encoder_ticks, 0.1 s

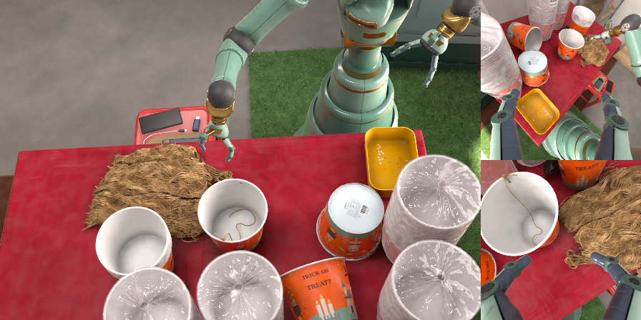R joints 5 42 20 104 36 -87 116, 380 -428 202, 45 -17 -87, -52 -85 -10, 60, tips 0 -36 91, 0 35 91. L joints 67 44 -38 143 -101 84 -47, 306 30 414, 37 -64 -68, -75 -63 18, 83, tips 0 50 96, 0 -49 97. Torso joints 390. Camera 1106 -288 1450, -49 -5 -87, 2 100 -7
2107,2531,2277,3232,2461,1060,3369,60,0,-36,91,0,35,91,2807,2547,1620,3680,904,3001,1513,83,0,50,96,0,-49,97,390

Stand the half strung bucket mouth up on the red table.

2075,2527,2303,3276,2467,1040,3378,61,0,-36,91,0,36,91,2806,2546,1619,3680,903,3001,1512,83,0,50,96,0,-49,97,390
